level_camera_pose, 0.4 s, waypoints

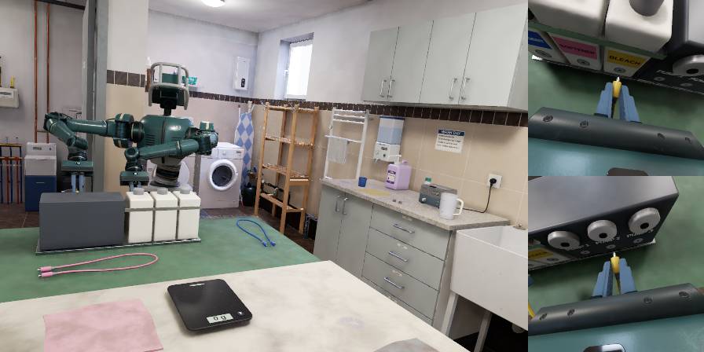R -681 380 1376, 29 77 -57, -88 -1 -47, 12. L -485 416 1462, 29 77 -56, -89 0 -46, 13. Base. Camera 1405, 2 18 98, 99 -10 0
R330595594529577443412499453012 L379604616529577444411500454013 B500500500

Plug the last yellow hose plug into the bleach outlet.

R330605593529577443412499453000 L380618609529577444411500454000
